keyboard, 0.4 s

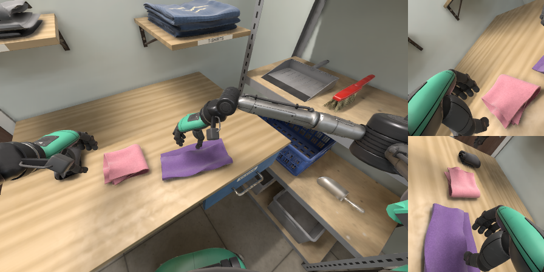R -42 422 344, -3 100 1, -97 -3 24, 44, tips 15 17 124, 21 76 126, 4 76 125, -13 76 122, -28 79 109. L -316 368 246, -1 98 19, 5 19 -98, 51, tips 15 -14 124, 21 -80 125, 4 -80 126, -13 -80 122, -28 -82 110. Base. Head -12 42. Camera 1318, 2 74 67, 100 -2 0

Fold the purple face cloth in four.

R> a41 f18 s17 q15 l2 L> a19 r8 s16 k1 z4 thumb 0 1 0 index 0 -1 0 middle 0 -3 0 ring 0 -2 0 little 0 -1 0
